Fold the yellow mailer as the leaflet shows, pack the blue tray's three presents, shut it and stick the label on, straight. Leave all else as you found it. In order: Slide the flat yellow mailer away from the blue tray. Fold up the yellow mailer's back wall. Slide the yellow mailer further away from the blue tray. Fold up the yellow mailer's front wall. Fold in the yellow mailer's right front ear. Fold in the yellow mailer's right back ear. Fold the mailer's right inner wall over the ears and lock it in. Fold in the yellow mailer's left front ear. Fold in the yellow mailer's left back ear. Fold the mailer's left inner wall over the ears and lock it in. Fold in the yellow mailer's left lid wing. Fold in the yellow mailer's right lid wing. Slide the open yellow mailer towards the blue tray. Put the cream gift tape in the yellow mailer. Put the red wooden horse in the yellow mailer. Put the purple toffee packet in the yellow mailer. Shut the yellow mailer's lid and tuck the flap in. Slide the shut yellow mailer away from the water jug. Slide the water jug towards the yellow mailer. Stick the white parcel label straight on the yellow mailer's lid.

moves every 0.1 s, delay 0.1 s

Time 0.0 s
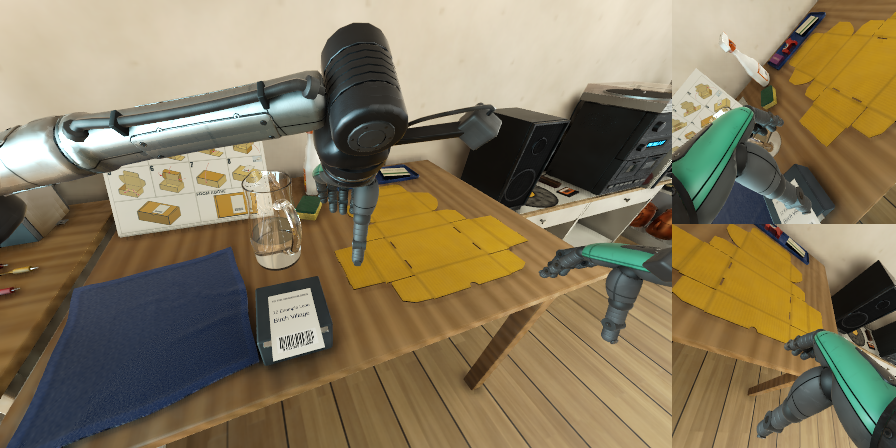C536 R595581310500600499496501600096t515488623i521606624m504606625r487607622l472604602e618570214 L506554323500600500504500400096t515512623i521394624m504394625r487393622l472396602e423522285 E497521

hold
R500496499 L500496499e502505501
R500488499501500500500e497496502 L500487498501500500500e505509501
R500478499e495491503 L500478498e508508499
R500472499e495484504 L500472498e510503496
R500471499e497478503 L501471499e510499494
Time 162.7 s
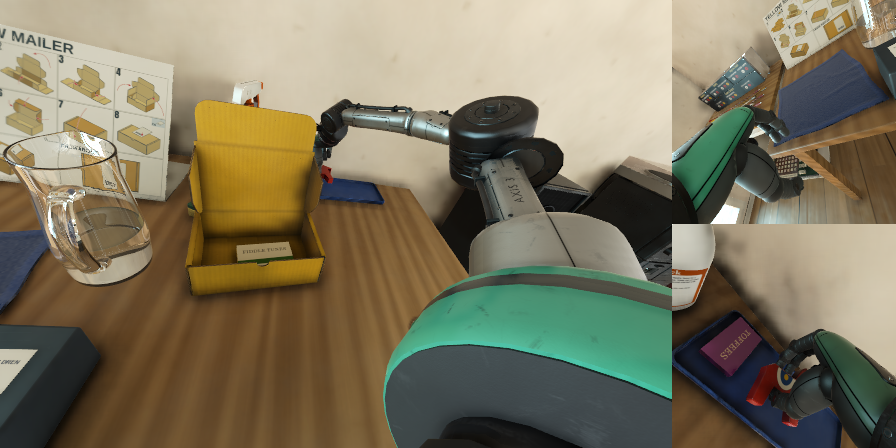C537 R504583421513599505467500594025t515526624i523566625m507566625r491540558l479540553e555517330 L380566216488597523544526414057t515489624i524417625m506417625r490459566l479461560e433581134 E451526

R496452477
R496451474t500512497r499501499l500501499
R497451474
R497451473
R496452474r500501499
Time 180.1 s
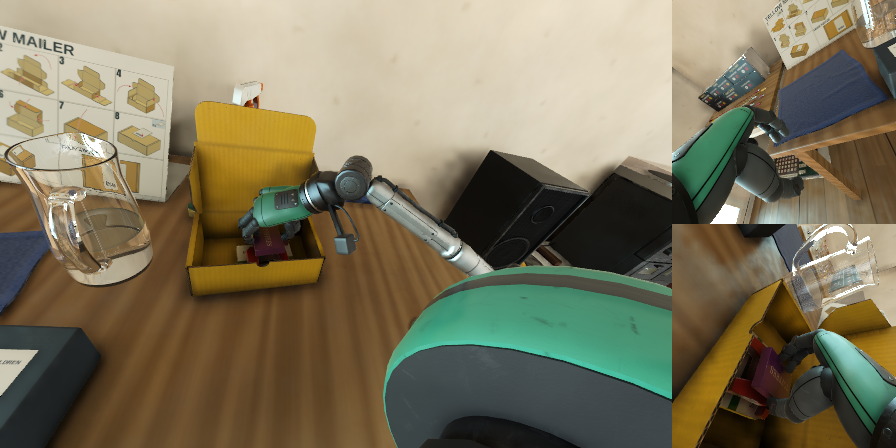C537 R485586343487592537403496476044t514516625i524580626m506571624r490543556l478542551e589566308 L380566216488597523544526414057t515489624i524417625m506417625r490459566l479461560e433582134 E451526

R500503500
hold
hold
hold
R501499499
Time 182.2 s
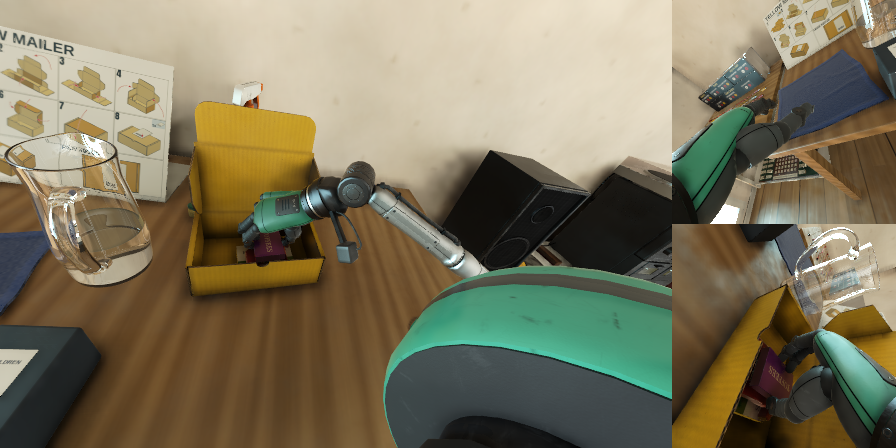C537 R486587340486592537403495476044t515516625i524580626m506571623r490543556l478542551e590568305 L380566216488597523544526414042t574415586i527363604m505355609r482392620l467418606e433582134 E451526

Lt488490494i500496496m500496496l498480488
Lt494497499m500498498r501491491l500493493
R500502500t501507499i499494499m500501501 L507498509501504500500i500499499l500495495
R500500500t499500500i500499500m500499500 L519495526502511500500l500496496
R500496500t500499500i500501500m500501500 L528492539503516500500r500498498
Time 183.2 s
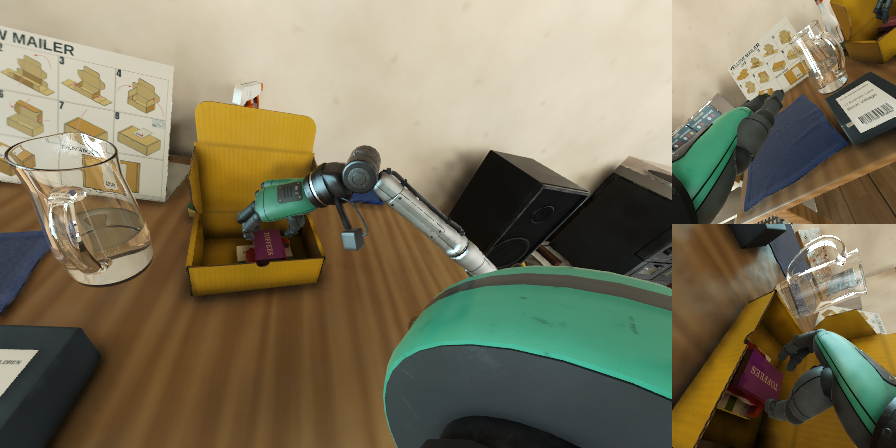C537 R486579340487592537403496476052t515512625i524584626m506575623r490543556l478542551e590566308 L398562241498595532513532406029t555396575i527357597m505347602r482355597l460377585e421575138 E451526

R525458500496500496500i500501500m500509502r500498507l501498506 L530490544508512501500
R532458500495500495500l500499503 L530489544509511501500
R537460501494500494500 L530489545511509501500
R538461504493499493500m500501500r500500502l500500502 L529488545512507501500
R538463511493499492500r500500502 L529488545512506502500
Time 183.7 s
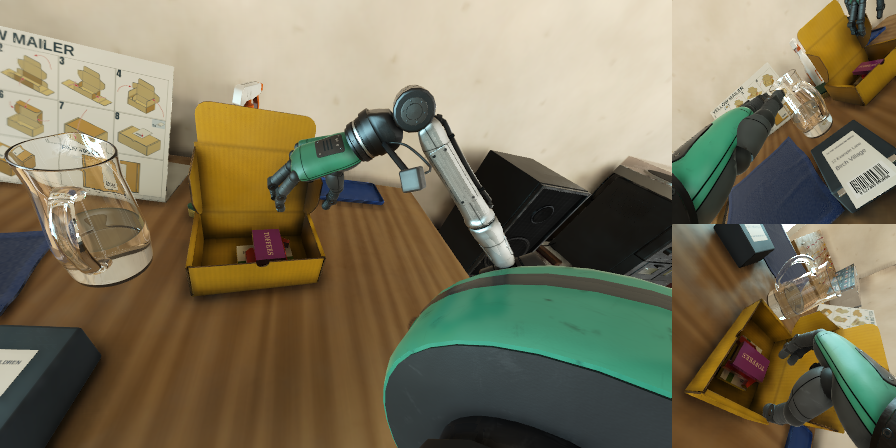C537 R501559340494595530403501476064t515507625i524587626m506586625r490540563l478540556e589561311 L413556264504589545494545411029t555396575i527357597m505347602r482355597l460377585e410570149 E451526

R538467520493500492500r500500502 L529487545512505502500
R536476530493500492500r500500502l500500502 L530487544511504501500
R532487540493499493500 L532487543508502501500
R532496544494499493500 L535486541505501501500e501510555
R536501540495500494500 L538485539
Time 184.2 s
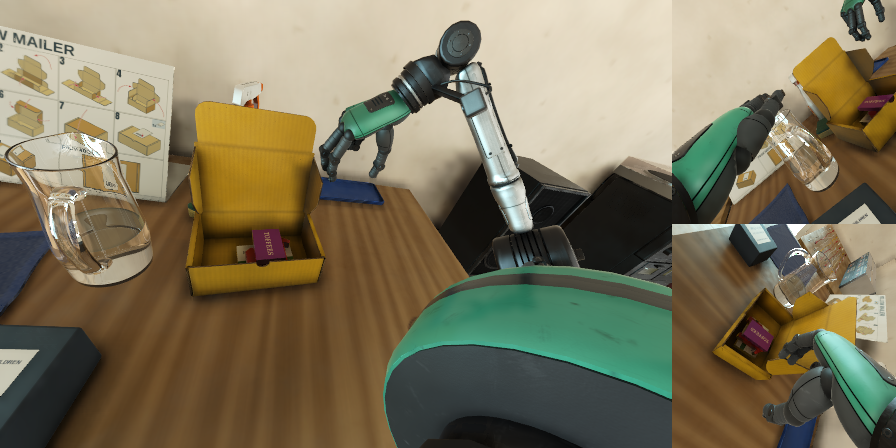C537 R520547354506598518404510474065t515507625i524587626m506586625r490540566l478539559e589550315 L428550286505581558488558420029t555396575i527357597m505347602r482355597l460377585e407577172 E451526

R532502527497500496500l501500500 L540484536500500501500
R518502513 L542483533496499501500
L544483531493497500500
R500500500 L545483530490496499500
L545484529489496499500e510462560
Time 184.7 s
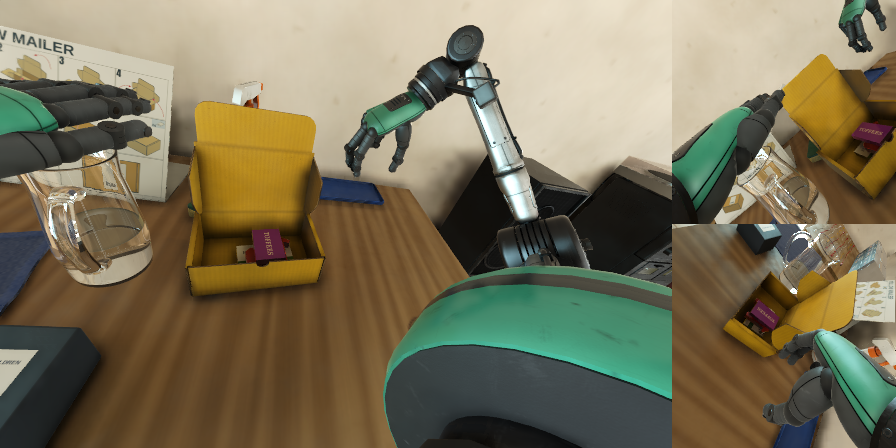C537 R530547363510599514405513473065t515507625i524587626m506586625r490540566l479540559e589546316 L450542304504585552489552416029t555396575i527357597m505347602r482355597l460377585e409573203 E451526

L545485529489496500500e506448550
L540488531491495500500e505441539
L534492534494495500500e511449533
L527497536497496499500e518469529
L521502538500496499500e521483525
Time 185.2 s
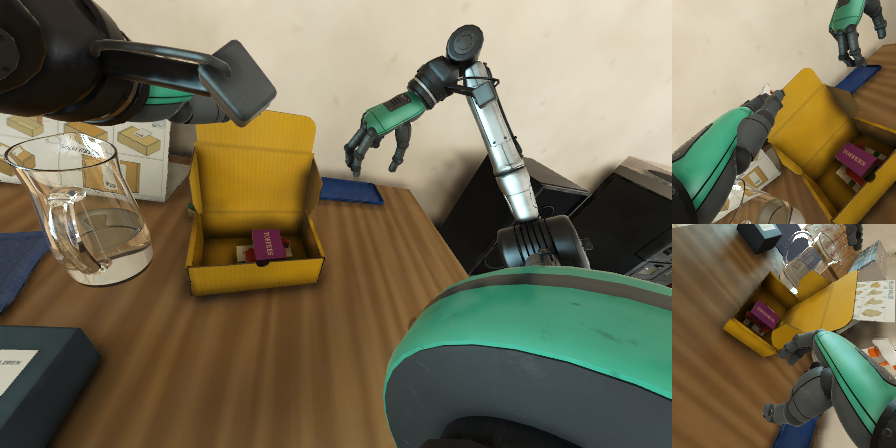C537 R530547363510598514405514473065t515507625i524587626m506586625r490540566l479540559e589546316 L470537320500593538497538407029t555396575i527357597m505347602r482355597l460377585e414549228 E451526

L515505539502496499500e517482518
L511507539504497500500e512477512
L508508538505497500500e511475510
L507509538505497500500e514476511
L505507531504498499500e512482509
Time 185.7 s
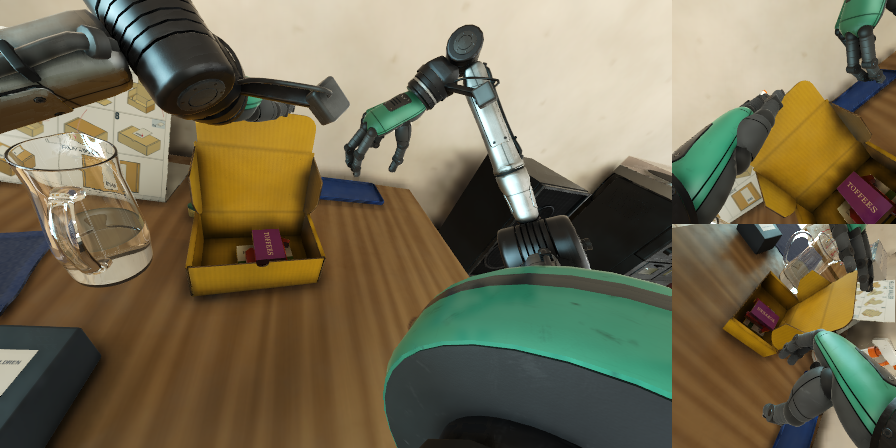C537 R530547363510598514405514473065t515507625i524587626m506586625r490540566l479540559e589546316 L477540340498591541503541409029t555396575i527357597m505347602r482355597l460377585e423537238 E451526

L503503516502499499500
hold
hold
hold
hold
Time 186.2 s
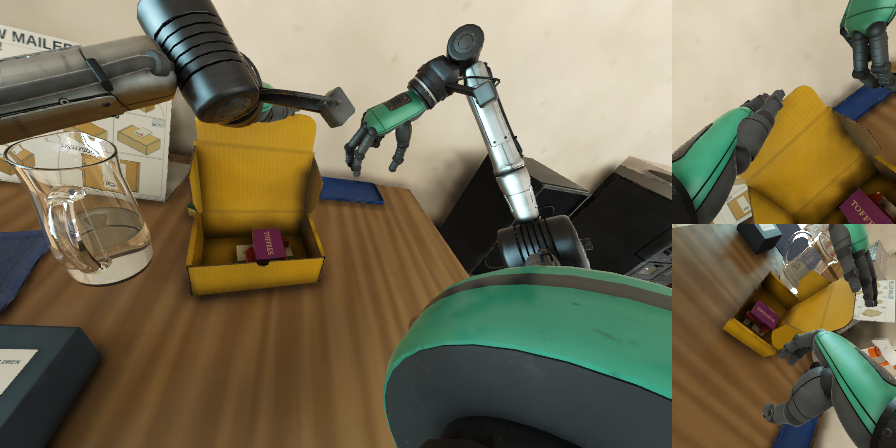C537 R530547363510599514405514473065t515507625i524587626m506586625r490540566l479540559e589546316 L478541346498590543504543410029t555396575i527357597m505347602r482355597l460377585e427532240 E451526

hold
Le498489498
Le496477495
L499499500e497470494
Le499471494
hold
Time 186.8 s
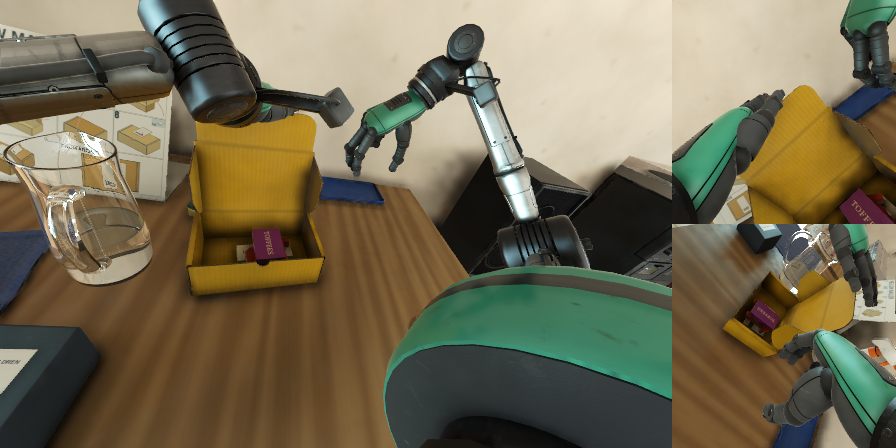C537 R530547363510599514405514473065t515507625i524587626m506586625r490540566l479540559e589546316 L478541346498590543504543410029t555396575i527357597m505347602r482355597l460377585e425525239 E451526

Le500492498
hold
hold
hold
L502508497500501500500e498498498
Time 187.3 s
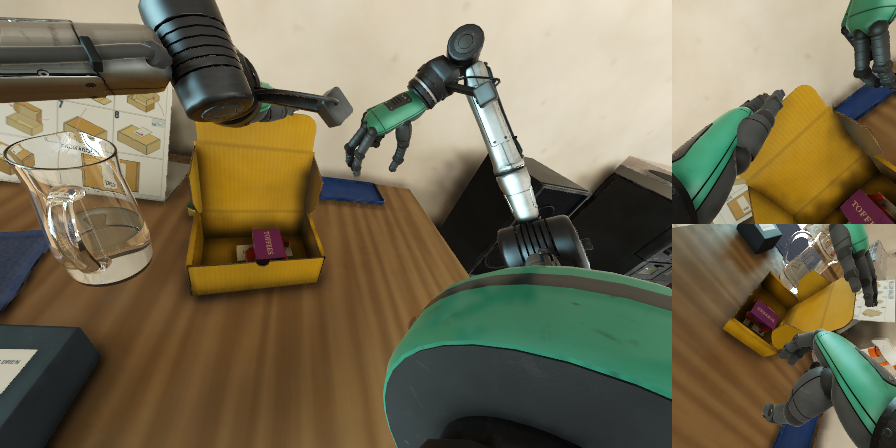C537 R530547363510599514405514473065t515507625i524587626m506586625r490540566l479540559e589546316 L478541346498590543504543410029t555396575i527357597m505347602r482355597l460377585e425520238 E451526

L503516493501502500500e494501496
L505517486502501500500e490503493
L506514480503500500500
L508517480508500501500i500501500
L507524484512500501500
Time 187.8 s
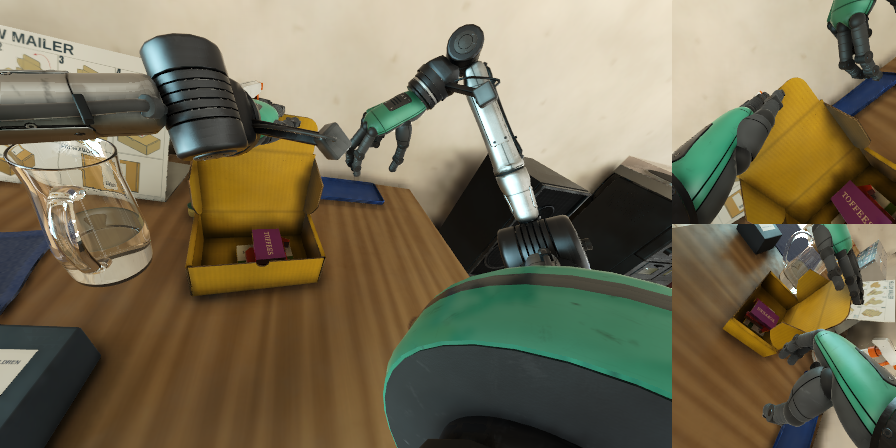C537 R530547363510599514405514473065t515507625i524587626m506586625r490540566l479540559e589546316 L480546341498589546503546411031t555396575i527354594m505347602r482355597l460376583e422521235 E451526

L506530491515500500500i500503504
R497501504 L505534497515500499500i500502503r500502502l500502503e493535498
R482506516499502503500 L503539502515500499500i500502503r500503504e497539500
R465510528498503506500 L502542507514500498500i500504506m500502503l500505507e501543501
R454513533497503507500 L501537512515501498500i500505506m500502503r500504505l500506508e505544501
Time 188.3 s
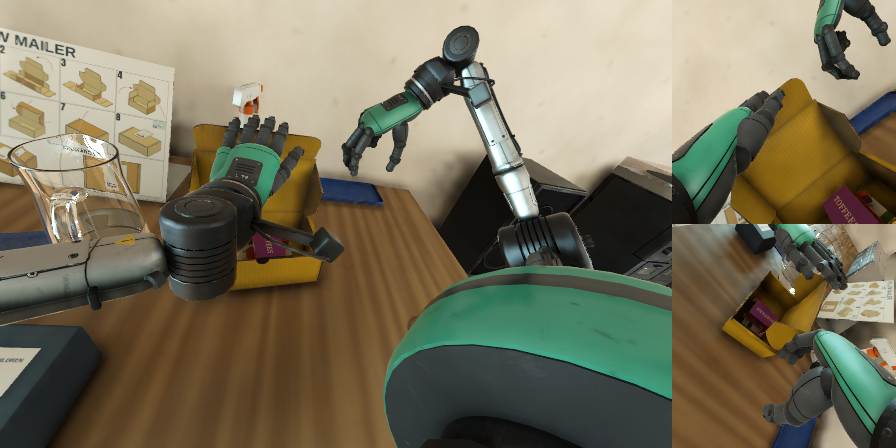C537 R527548365509599514404512474065t515507625i524587626m506586625r490540566l479540559e588544318 L482556337496570571501571430032t555396575i527354593m504345600r482353594l460372578e417535234 E451526

R450509527498503507500 L500529513516501499500m500501501l500507508e509540500
R448505511500502506500e483456507 L500526513517501500500i500501500l500507508e512539501
R445502496501501504500 L500524513517500500500i500498498m500499499r500499499l501506507e515540500
R442502487i500502499 L501518510511500500500i500498498m500499499e512529500
R441500483 L500507504503500499500i500499499
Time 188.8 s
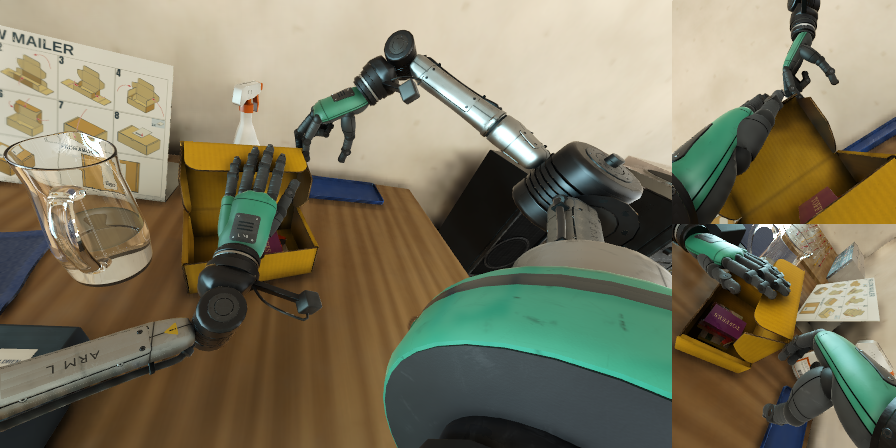C537 R502552374500599510403503477063t515507625i524583626m506586625r490540566l479540559e581520320 L482570344497546589501589454029t555396575i527358598m504347602r482356599l459378586e421556233 E451526

R442500478500500501500i501505499 L499493495493500499500
R447499476i501506500 L499484489485500499500l501503503
R464501481i502513500 L500479485482501499500
R484501490i503513499 L500481485482501499500
Ri503510499 L500487490488500499500l501500501
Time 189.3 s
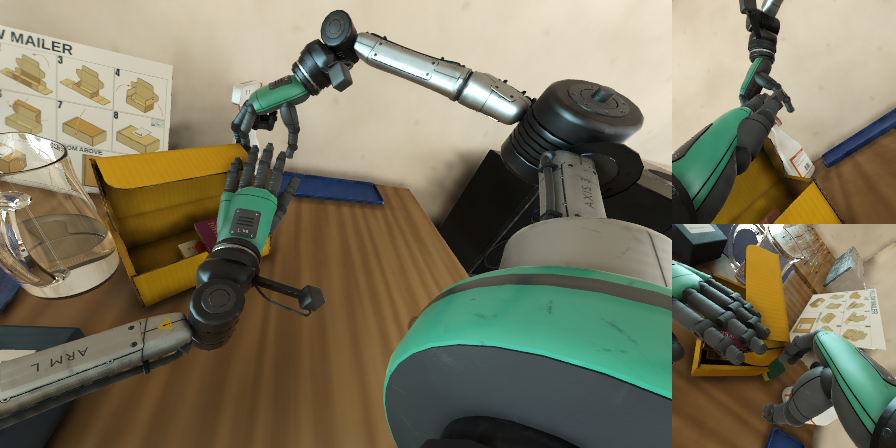C537 R477552366500599510402502478063t515507625i522583626m506586625r490540566l479540559e569508323 L483567340497557582502582443030t555396575i527357597m504347602r482355598l460381589e419552232 E451526

Ri503509499 Ll501500500
Ri502509499 L500500499499500500500
Ri502507499 Ll501500499
hold
Ri502505500 Ll500497496
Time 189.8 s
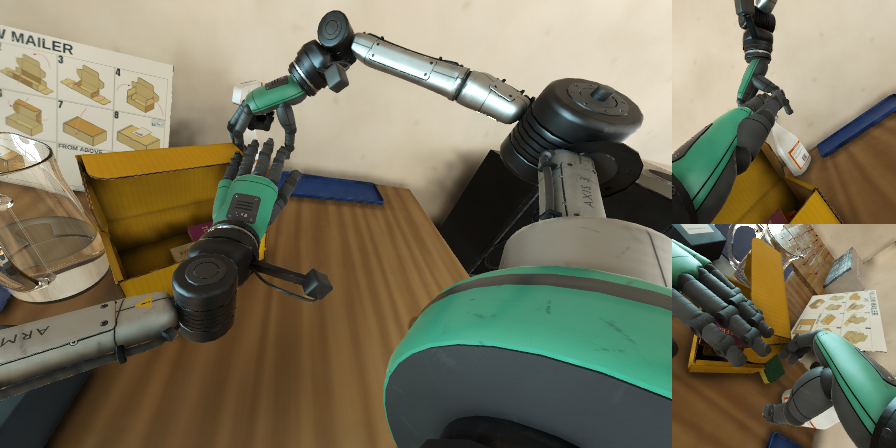C537 R476552365499599510402502478065t515507625i523587625m506586625r490540566l479540559e569508323 L483564338497565576502576435030t555396575i527357597m504346602r482355598l461382591e417547232 E451526

R500499500t500502500i501500500m500499500 L502490498l500497496e500491502
R504499505t500507500i500496500m500497500r500500498l500500499 L504474496499499499500l499497495e501482504
R507499508t500511499i500493500m500494499r500500497l500500497 L500467495496494499500l499497495e503478505
R508498509t500513499i499492500m500493499r500500497 L492473497492489498500e506479507
R506498508t500496500i500502500m500502500r500500502l500500501 L485482499490486498500e507482507
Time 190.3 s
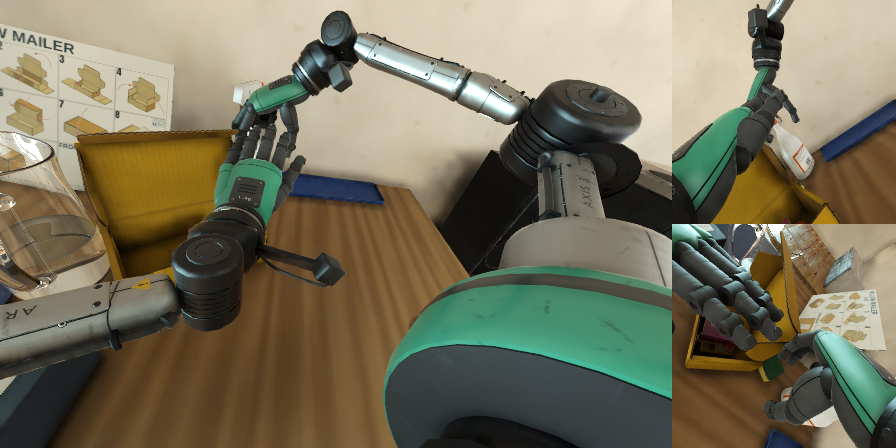C537 R478552367500599510403502478055t515513624i524583625m506583625r490540565l479540558e569508323 L483556336496567574505575433030t555396575i527357597m504346602r482355598l461380589e418541233 E451526

R505499508r500500502l500500502 L481488501489484498500e508486508
R504499506r500500502 L479490501489484498500e509482508
Rl500500501 L479492500489484497500e509476507
L476492497490486498500e504471501
L470494493491488498500e497478495
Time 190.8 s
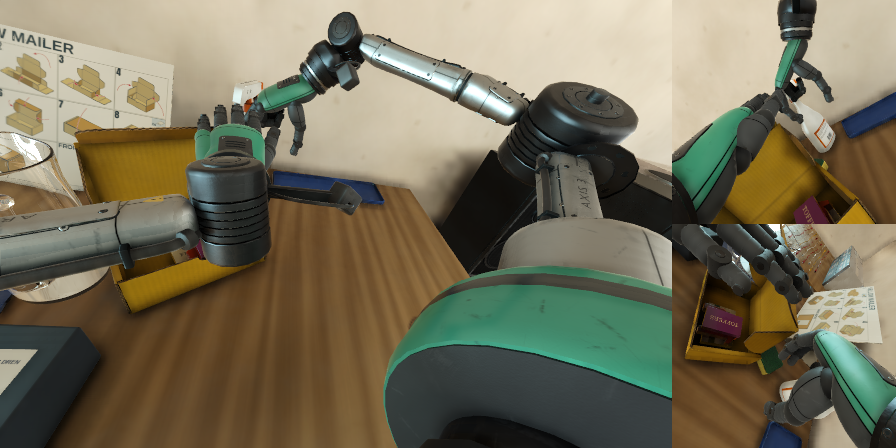C537 R480552370500599510403502478060t515510624i524585625m506585625r490540566l479540559e569509323 L474550336482580557527560425030t555396575i527357597m504346602r482355598l461380588e422531236 E451526

L465497487494492499500e487489487
L463500482497496499500e477500479
L473501485e480502481
L487501492
hold
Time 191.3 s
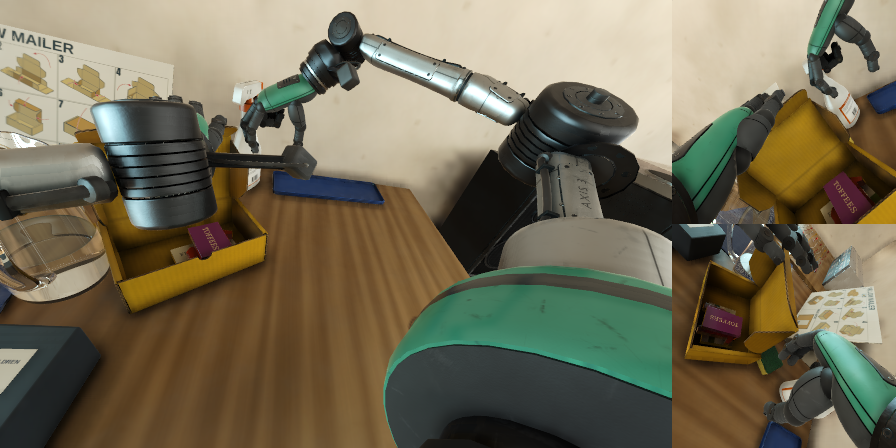C537 R480552370500599511403502478061t515509624i524585625m506585625r490540566l479540559e569509323 L458549329477585547538552424030t555396575i527357597m504346602r482355598l461380588e415526230 E451526

hold
hold
hold
L500500500
hold
